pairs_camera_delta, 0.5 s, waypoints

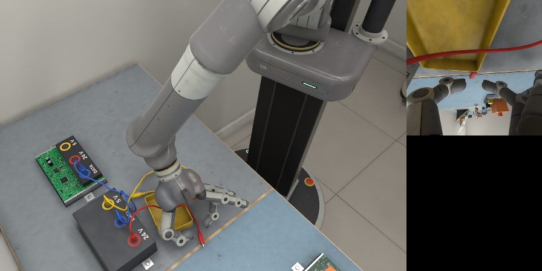R -10 234 866, 36 84 40, 81 -50 31, 31, tips 0 -28 157, 30 125 156, 0 26 160, -30 125 157. Camera 1701, 1 -63 -77

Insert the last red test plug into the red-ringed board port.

position x=+3 y=+18 z=+23 rotation rx=+0.4 ry=+0.2 rz=+0.9 grip=-16 thumb thumb_x=+0 thumb_y=+7 thumb_z=+0 index index_x=+0 index_y=+0 index_z=+0 middle middle_x=+0 middle_y=-10 middle_z=+0 ring ring_x=+0 ring_y=+0 ring_z=+0
